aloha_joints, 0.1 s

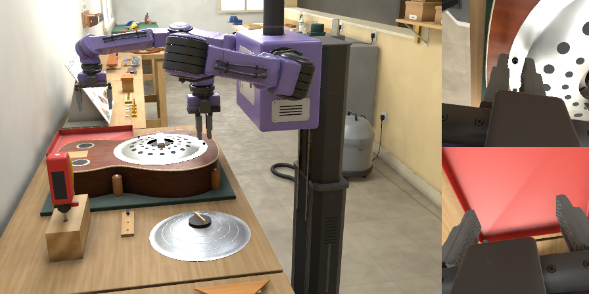R joints 102 48 73 69 -47 -104 -37, 607 -353 140, 0 0 -100, 100 0 0, 94. L joints 107 22 79 133 71 91 -8, 263 10 119, 0 0 -100, 100 0 0, 18. Torso joints 785. Base. Camera 439 1377 552, -15 -93 -32, -99 17 -2
[1.861, 0.386, 1.381, 2.325, 1.245, 1.589, -0.148, 0.19, 1.787, 0.832, 1.280, 1.212, -0.822, -1.814, -0.647, 1.00, 0.785, 0.000, 0.000, 0.000]

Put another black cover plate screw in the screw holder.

[1.855, 0.384, 1.374, 2.325, 1.238, 1.583, -0.145, 0.19, 1.787, 0.832, 1.280, 1.212, -0.821, -1.814, -0.647, 1.00, 0.785, 0.000, 0.000, 0.000]
